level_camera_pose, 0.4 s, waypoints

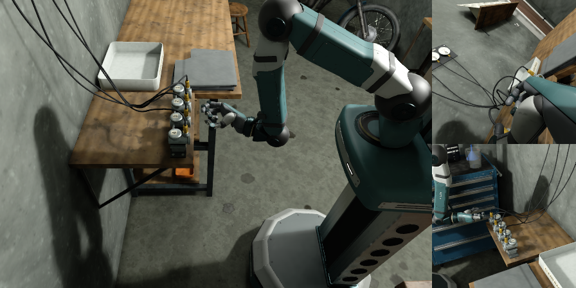R -17 629 675, -95 -5 -30, -31 2 95, 24, tips 16 20 107, 16 74 108, 6 44 74. Base. Camera 771, 3 74 67, 100 -4 0
R496657419405495470469502595024t500500500i500500500m500500500 B500500500

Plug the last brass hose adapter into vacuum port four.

R501652419404498471471504596028t500497500i499503500
